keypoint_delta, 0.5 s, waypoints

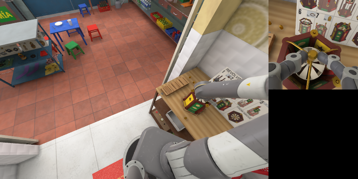R 541 691 384, 60 72 35, 57 -9 -82, 18, tips 0 -23 176, 30 104 173, 0 18 179, -30 94 176. Base. Camera 925, -1 86 51, 100 1 0

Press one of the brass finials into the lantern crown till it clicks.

R497428492472515514504511469t500487500i500515489m500515499r500523487 B500500500
